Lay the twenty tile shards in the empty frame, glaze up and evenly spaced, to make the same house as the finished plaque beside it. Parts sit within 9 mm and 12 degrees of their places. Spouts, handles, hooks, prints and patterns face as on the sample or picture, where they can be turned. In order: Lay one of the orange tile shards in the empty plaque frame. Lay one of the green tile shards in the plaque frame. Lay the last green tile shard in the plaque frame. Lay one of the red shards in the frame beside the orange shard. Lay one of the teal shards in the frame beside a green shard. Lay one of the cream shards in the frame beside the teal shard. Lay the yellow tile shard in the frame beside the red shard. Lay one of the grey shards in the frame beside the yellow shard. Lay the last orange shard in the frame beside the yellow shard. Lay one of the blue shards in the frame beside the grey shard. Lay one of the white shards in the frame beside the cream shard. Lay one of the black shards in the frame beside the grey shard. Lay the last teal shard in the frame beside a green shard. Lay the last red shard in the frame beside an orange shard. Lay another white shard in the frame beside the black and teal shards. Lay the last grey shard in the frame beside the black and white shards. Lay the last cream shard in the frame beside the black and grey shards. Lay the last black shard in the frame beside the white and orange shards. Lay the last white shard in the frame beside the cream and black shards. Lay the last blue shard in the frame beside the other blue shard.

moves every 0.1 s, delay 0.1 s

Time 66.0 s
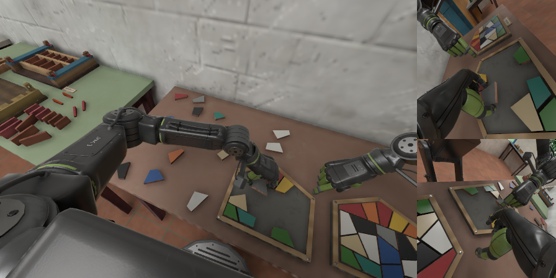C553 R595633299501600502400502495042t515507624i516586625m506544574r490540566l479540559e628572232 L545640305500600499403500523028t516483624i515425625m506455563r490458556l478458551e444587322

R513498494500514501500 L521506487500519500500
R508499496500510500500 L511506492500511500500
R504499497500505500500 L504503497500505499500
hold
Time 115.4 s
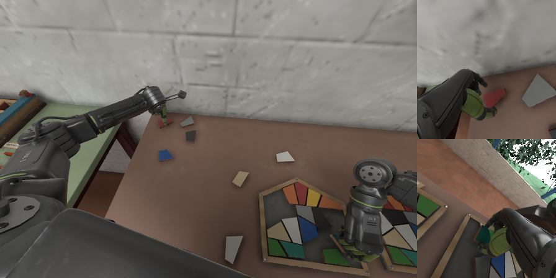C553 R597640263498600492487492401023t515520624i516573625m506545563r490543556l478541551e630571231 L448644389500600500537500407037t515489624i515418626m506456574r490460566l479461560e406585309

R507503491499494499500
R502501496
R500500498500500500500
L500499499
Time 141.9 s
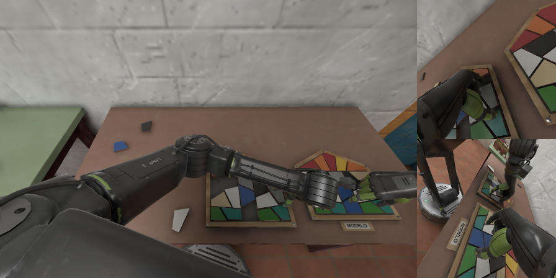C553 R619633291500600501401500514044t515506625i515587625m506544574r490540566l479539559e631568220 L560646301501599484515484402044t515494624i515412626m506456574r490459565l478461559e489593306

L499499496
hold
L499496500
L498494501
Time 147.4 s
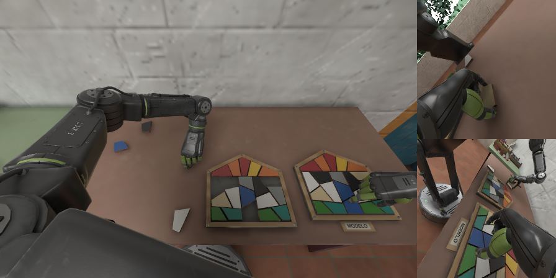C553 R620633291500600501401500514044t515506625i515587625m506544574r490540566l479539559e631568220 L482651337500600499529501596038t515490624i515417626m506456574r490460566l478461560e434574326

Lt501488499i501512499m500500497r500500497l501500497
L499498499t501486499i501514499m500500497
L499491499t501485498i501515498m500500497r500500497
L500482499500499500500i501516498m500500497r500500497l501500498
L504476498500495500500m500500497l501499498
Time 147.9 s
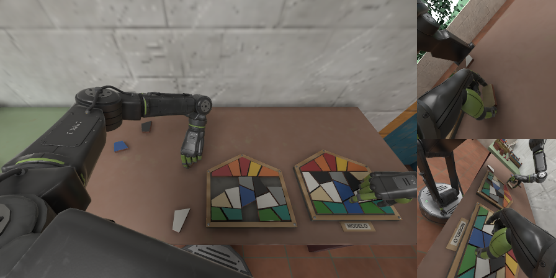C553 R620633291500600501401500514044t515506625i515587625m506544574r490540566l479539559e631568220 L482648337500600499528501596036t515488624i515418626m506456570r490460562l479461557e434573326

L511475495499490500500t500485498i501515498m500500497r500500497l500500498e501490503
L523481492499483500500m500500497r500500497l500500498e506493503
L533490489499475500500
L540496487498469500500m500500497r500499498l500499498
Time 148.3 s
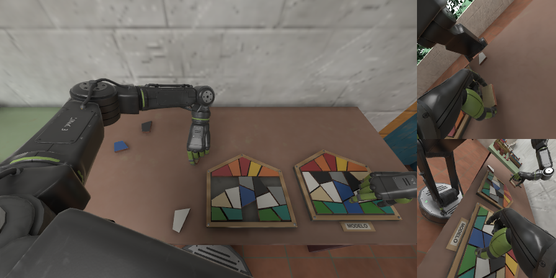C553 R620633291500600501401500514044t515506625i515587625m506544574r490540566l479539559e631568220 L490640335500600498509502600036t515488624i515419625m506456567r490460559l479461554e434569327

L543498486498466500500
L544499485498465500500e504506499
L545499484499465499500m500499498r499499499l500499499e504504500
L545499484499465499500e502505499
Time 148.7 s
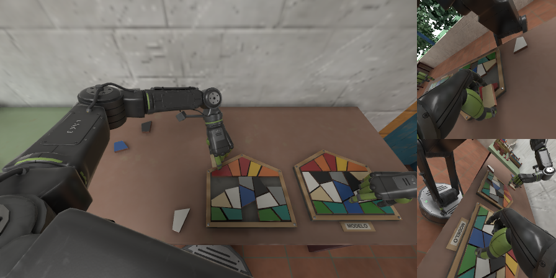C553 R620633291500600501401500514044t515506625i515587625m506544574r490540566l479539559e631568220 L509639329500600495460504591036t515488624i515419625m506456564r491459558l479460552e436572326

L545499485499465498500e502504499
L545499485499465498500r500499499l500499499e504501500
L544500485499465498500e510497502
L541499486499468498500
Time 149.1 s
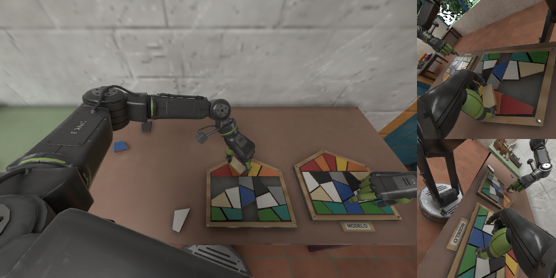C553 R620633291500600501401500514044t515506625i515587625m506544574r490540566l479539559e631568220 L529639323503600494419506559037t515488624i515419625m506455563r490458556l478458551e438573326

L537499487500471498500e520482506
L533499488500473498500
L529499489500477498500e525483504
L526500488500479498500e521504499
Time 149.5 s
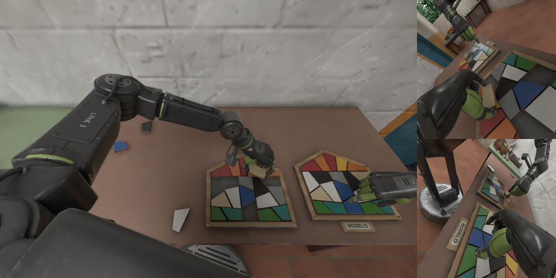C553 R620633291500600501401500514044t515506625i515587625m506544574r490540566l479539559e631568220 L545639318507600495402508520037t515488624i515419625m506455563r490458556l478458551e446567329

L526501489500479499500e517523495
L527502490500478498500
L525505492501479498500
L517503494501485499500
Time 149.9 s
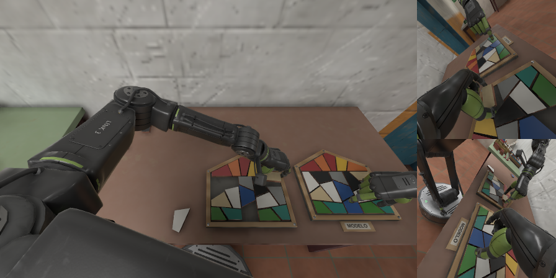C553 R620633291500600501401500514044t515506625i515587625m506544574r490540566l479539559e631568220 L557641313510600498401509489037t515488624i515419625m506455563r490458556l478458551e454573327

L508501497500492499500
L502500499
hold
hold
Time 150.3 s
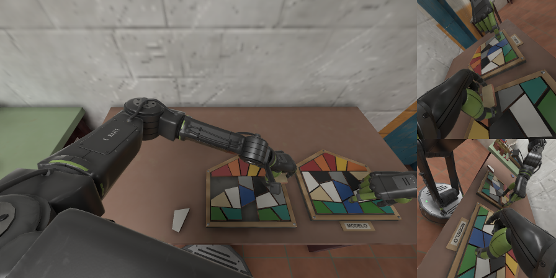C553 R620633291500600501401500514044t515506625i515587625m506544574r490540566l479539559e631568220 L561642312511599499403510479037t515488624i515419625m506455563r490458556l478458551e458580325

hold
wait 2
L499502499
L500506499
L500507499
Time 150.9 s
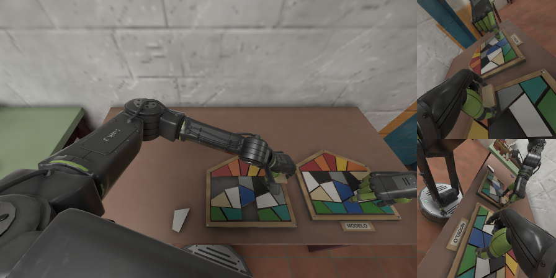C553 R620633291500600501401500514044t515506625i515587625m506544574r490540566l479539559e631568220 L561643312511599499403510479037t515488624i515419625m506455563r490458556l478458551e458580325

L499506499
L499505499
L499503499
hold
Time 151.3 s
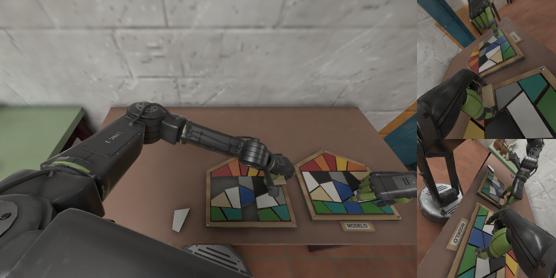C553 R620633291500600501401500514044t515506625i515587625m506544574r490540566l479539559e631568220 L561646312511599499403510479037t515488624i515419625m506455563r490458556l478458551e458583324

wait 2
Lt501492500i501507500
Lt499500500i500501500
Lt500502500i500498500
Lt500504500i500496500
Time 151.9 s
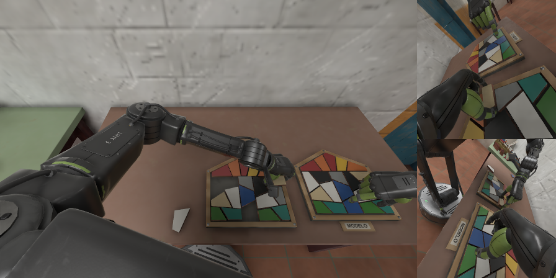C553 R620633291500600501401500514044t515506625i515587625m506544574r490540566l479539559e631568220 L561646312511599499403510479038t514490624i515418626m506455563r490458556l478458551e458583324

Li500496500
hold
Lm500501505r500501504l501502502
Lm500501506l500501503
